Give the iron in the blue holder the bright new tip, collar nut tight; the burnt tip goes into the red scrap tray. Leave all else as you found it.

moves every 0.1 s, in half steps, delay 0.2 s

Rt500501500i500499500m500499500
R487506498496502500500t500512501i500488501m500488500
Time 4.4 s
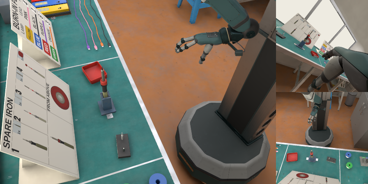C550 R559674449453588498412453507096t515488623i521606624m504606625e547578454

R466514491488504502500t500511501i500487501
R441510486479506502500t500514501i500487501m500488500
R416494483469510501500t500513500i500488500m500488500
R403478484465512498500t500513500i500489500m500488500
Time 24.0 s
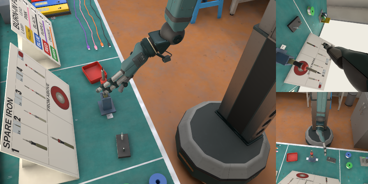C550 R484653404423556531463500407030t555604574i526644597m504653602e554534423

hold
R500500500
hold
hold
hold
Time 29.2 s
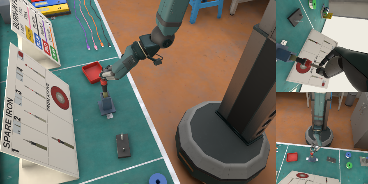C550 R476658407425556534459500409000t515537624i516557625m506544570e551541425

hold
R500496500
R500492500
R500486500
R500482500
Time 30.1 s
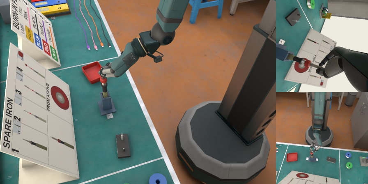C550 R476654407425556533459500409000t515536624i516558625m506544567e552537425

R501486502
R501468502
R500444500
R502426499
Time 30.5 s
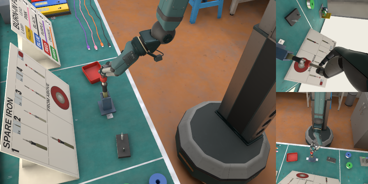C550 R477652407425556534459500409000t515536624i516558625m506544567e552536425

R500414500
R501420497500500500500
R510470476500496500500
R519526454498492501500
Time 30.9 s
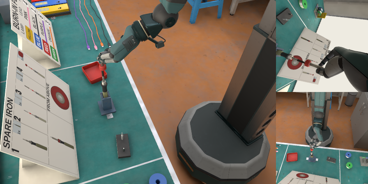C550 R477636407424556533460500409000t515536624i516558625m506544567e557523427

R524556438498488501500
R527564431499488503500
R529564430497486504500
R530564432498488501500
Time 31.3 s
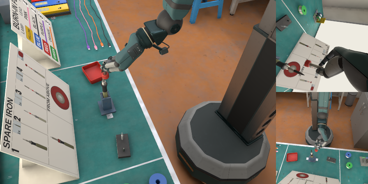C550 R481643394422556527467499406000t515537624i516558625m506544567e557528420

R530568432500488500500
R530568432500486500500
R531568434502486499500
R531568434502486499500t501505499i500496499
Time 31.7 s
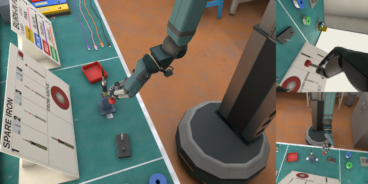C550 R487656382419556520475498403000t515537624i516558625m506544567e557538413

R528566433502486499500t501506499i501495499
R527564431501488497500t501506498m500501498
R525564437501488497500t501507498i501494498
R522562443500490500500i501493498m500500497
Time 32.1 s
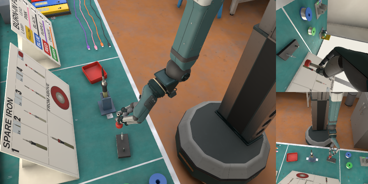C550 R493672366418556512486500401000t515537624i516558625m506544567e560555404

R514552463500494500500m500500497
R509540482
R503522494500498500500
Rt501504499i501496499
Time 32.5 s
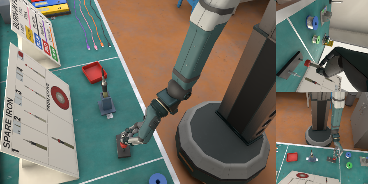C550 R495683358418557508490500400000t516538624i516557625m506544564e562565401

Rt500503499i500498499m500500502
Rm500500503
Ri500497499m500499503
Rm500500503
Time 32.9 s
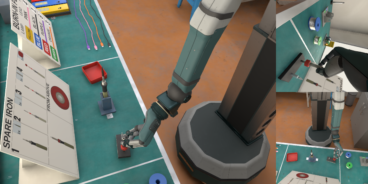C550 R496685357418556508491500400000t516537624i516558625m506544565e563568400

hold
hold
hold
R498510501497502499500
R497520504496504497500
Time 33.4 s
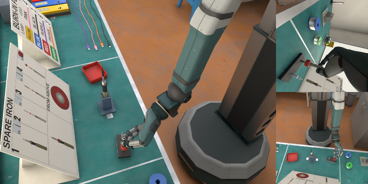C550 R496685357418556508491500400000t516537624i516558625m506544568e563568400

R497524504
R498524501
R500526500
R501526502t500502499i500497499
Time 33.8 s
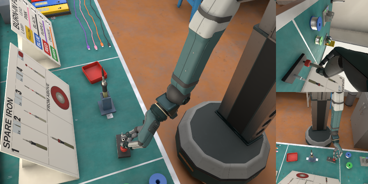C550 R495688358419558508489499401000t516537624i516558625m506544568e563572401

R500518500t500501500i500499500
Rt500499500i500501500
R502502499t500497500i500503500
Rt500495500i499505500
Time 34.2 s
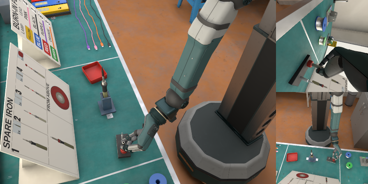C550 R495693358419557508489499401000t515537624i516558625m506544568e564577402

Rt500493500i499507500m500500502
Ri500505500
Rt500496500i500502500m500500502
Rm500500502
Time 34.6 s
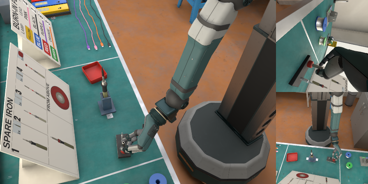C550 R495693358419558508489499401006t515532624i515563625m506544568e564578402

Rm500500502
Rm500500502
R503498501m500500502
R518486500500498500500m500500502
R532470501
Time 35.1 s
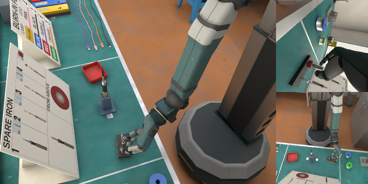C550 R495693358419558508489499401011t515529624i515565625m506544572e564577401

R519456515m500500501
R499450532501504497500m500499501
R481442553501510497500
R471436570502512499500
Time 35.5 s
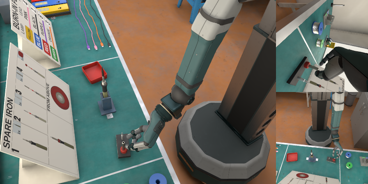C550 R500688359418557507490499400011t515529624i515565625m506544573e563570400

R471434577503514501500
R470434579501514502500
R471434581501514502500
R473434582501514502500
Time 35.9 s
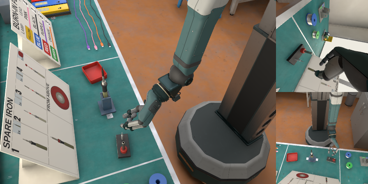C550 R494672374420558515481500402011t515529624i515565625m507543574e557551408

R475432581501514502500
R479432579501514502500
R478442573501514502500
R473458564500512500500
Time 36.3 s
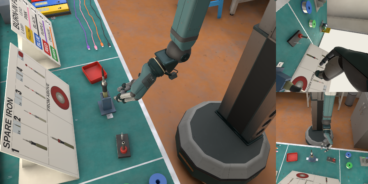C550 R490660389421557523472500404011t515529624i515565625m507543574e556540415

R469486548500510500500
R468506533500508500500
R479510516
hold
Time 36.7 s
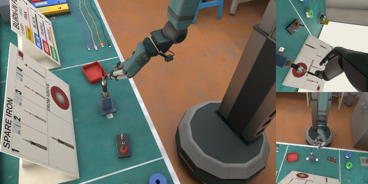C550 R485651402423557530463500407011t515529624i515565625m507543574e555532422

hold
hold
hold
hold
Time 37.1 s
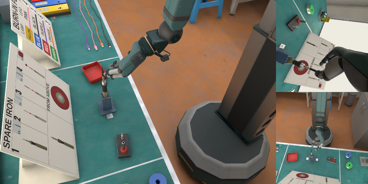C550 R482652404424557531462500408011t515529624i515565625m507543574e554534424

hold
R488508507500502500500
R474518511500504500500
R473522512
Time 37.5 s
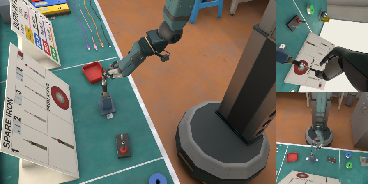C550 R482652404424557532462500408011t515529624i515565625m507543574e554534424

R478518509500502500500
R488510507500502500500
Ri500499500
R500498500t500504499i500496499m500500499
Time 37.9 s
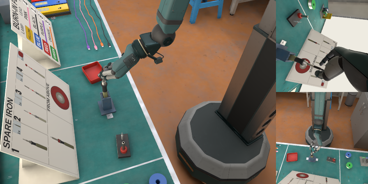C550 R477656407425557534459500409011t515529624i515565625m507543574e552539425

Rt500504500i500495500m499500500
hold
Rt500502501i500497501m500500501
Rt500503500i501495500
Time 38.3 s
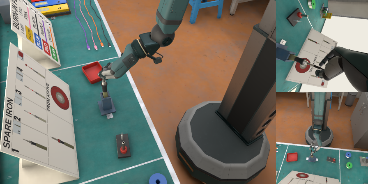C550 R476656407425557534459500409005t515532624i515561625m506543574e552539425

Rt500504500i501494500
Rt500504500i501494500
Rt500504500i501494500
Rt499500500i500497499
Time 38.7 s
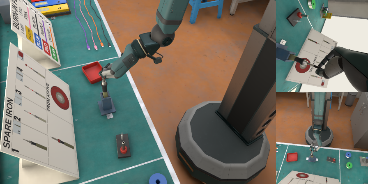C550 R476656407425557534459500409000t515535624i516556626m506543574e552539425

Rt500504499i500494498m500500499
Rt501508497i501491496m500500497
Rt501510497i501495498
Ri501496498m500500497
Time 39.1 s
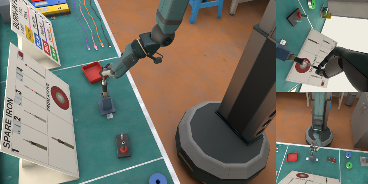C550 R476656407425557534459500409000t515534625i516552626m506543574e552539425

Rt501509497i501497498m500500497
Ri501497498m500500497
hold
R500498500i500497498m500500497
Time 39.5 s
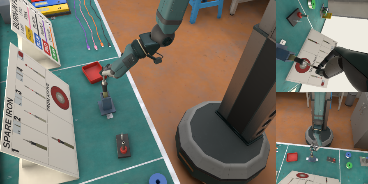C550 R476656407425557534459500409000t516534624i517551625m506543569e552539425

R500494500
R501486502
R501474502i501497498m500500497
R500464500
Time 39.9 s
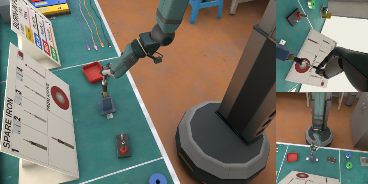C550 R476655407425557534459500409000t516534624i517551625m506543567e552539425

R500452500
R498454505i500497498m500501498
R491488525498508496500
R484528547494514492500
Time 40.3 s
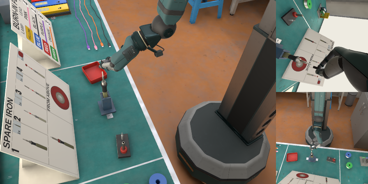C550 R477647407425557534459500409000t516534624i517551625m506543564e554532426

R478552561493518490500
R475560568492520489500
R475564568491520487500
R476564565491520487500
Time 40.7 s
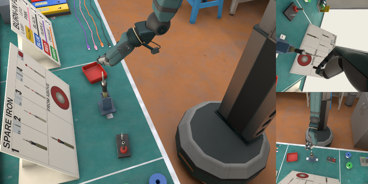C550 R473653417432563538450499413000t516534624i517551625m506544563e552534430

R474564566492520489500
R472564567492520489500
R472562567492520489500
R472558567492520489500
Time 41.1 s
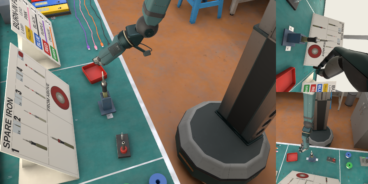C550 R467670434446572544436499423000t516534624i517551625m506544563e546548440

R474558566492520489500
R477558560493518490500
R485554540494512494500
R493544517
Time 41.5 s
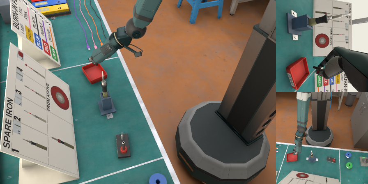C550 R462681446458578546426500432000t516534624i517551625m506544563e545558446

R498524505
hold
R500500500
hold
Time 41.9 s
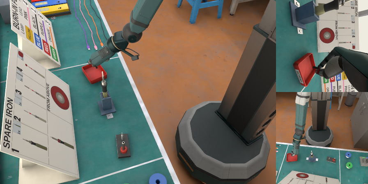C550 R461689450461580546424500435000t516534624i517551625m506544563e546569449

hold
hold
R500522500
R500544500
R500552500
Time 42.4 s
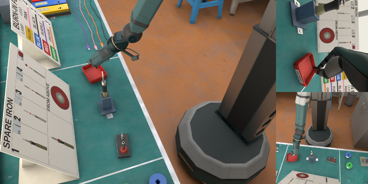C550 R461689450461580546424500435000t516534624i517551625m506544563e546569449

R499544498t501507498i500498499
R502528499t500502500i500499500
Rt500499500i500501500
R499502498t500497500i499503501
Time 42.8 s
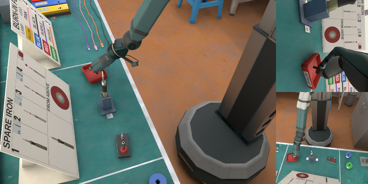C550 R461699450461580546424500435000t516534624i517551625m506544563e548580449

R499500498t500495500i499505501
Rt500489500i498515500m500499505
Rt500491499i498519500m500499506
Rt500498500i499510499m500499506
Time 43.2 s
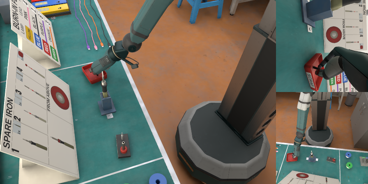C550 R461700450461580546424500435003t515531625i516553626m506544563e548581449

Rt500504500
Rm500500502
Ri500498500m500500502
R500496500m500500502
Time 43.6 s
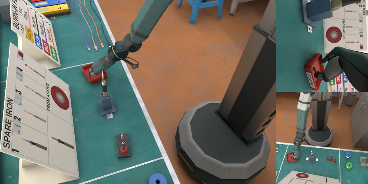C550 R461700450461580546424500435015t515525624i515567626m506543569e548581449

R504474495m500500502
R510452490497500499500m500500502
R529444478487508498500m500500502
R546450467474516498500m500500502
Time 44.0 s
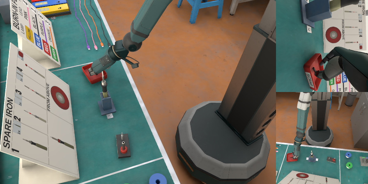C550 R461698450461580546424500435011t515528625i515566626m507543571e547578449

R557464458465522498500m500501502
R562480451460526497500
R562486447455528497500
R559488441455528497500
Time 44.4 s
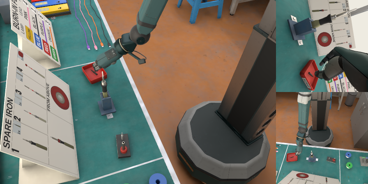C550 R472687441466588533417488446011t515528625i515565626m507543574e545560444

R555488437455526497500
R548488432454526495500
R542490426452524496500
R534488419452522496500
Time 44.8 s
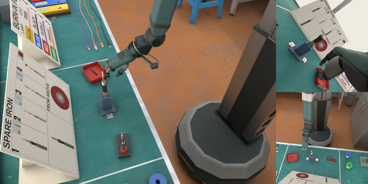C550 R483685429472595511408477467012t515528625i515565626m507544574e546555440

R525488410452520496500
R515490404452518496500
R507494401450518495500
R503496403450518495500
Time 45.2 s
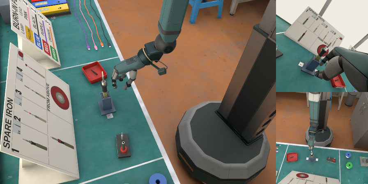C550 R491682411475595482404473492012t515528625i515565626m507544574e548554431

R503502412452518494500
R508510426451518492500
R515524451452520491500
R519538472453520493500
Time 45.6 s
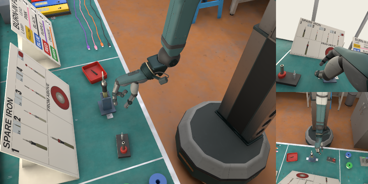C550 R492681390475584452403479514012t515528625i515565626m507544574e551559421

R521552484458520493500
R517560489464516492500
R507552483477510494500
R497536477487502498500
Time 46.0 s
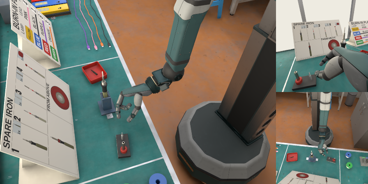C550 R496690381470563428406495535012t515528625i515565626m507544574e554576417

R494518485
R497506495
hold
hold
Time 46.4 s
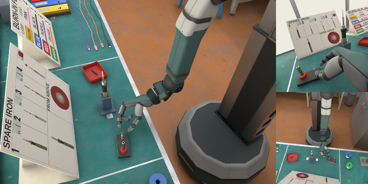C550 R495696377469557424407500538012t515528625i515565626m507544574e556583416

hold
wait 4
R493512488500498500500
R490522476500496500500
R490524473500496500500
